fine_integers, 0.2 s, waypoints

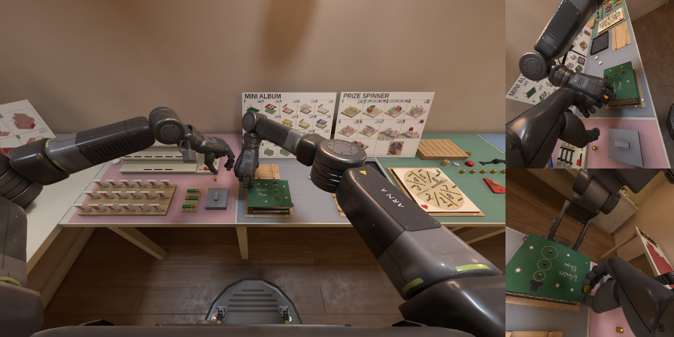R 477 9 79, 0 0 -100, -96 29 -1, 15, tips 15 31 125, 24 61 126, 7 61 126, -10 40 66, -21 39 60. L 465 109 173, -1 0 -100, -50 87 0, 28, tips 15 -25 125, 24 -68 125, 6 -68 126, -10 -40 66, -21 -39 59. Base. Head 0 47. Camera 86 2 602, 66 0 -75, 0 -100 0
47698,925,7938,-18691,25233,-98,1461,1506,3147,12457,2353,6105,12619,655,6111,12603,-993,3994,6575,-2107,3939,5978,46455,10882,17258,8083,-30257,-11,2759,1467,-2543,12459,2419,-6826,12540,604,-6778,12554,-973,-4049,6613,-2112,-3923,5940,0,0,0,16,8199

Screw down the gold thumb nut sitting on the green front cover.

47717,927,7933,-18465,25420,-98,0,1502,3582,12409,2380,5726,12508,654,5665,12494,-996,3993,6575,-2120,3941,5949,46460,10861,17251,8078,-30257,-16,2752,1485,-2510,12458,2422,-6819,12542,602,-6784,12552,-976,-4054,6611,-2086,-3916,5945,-1,-15,-3,11,8194
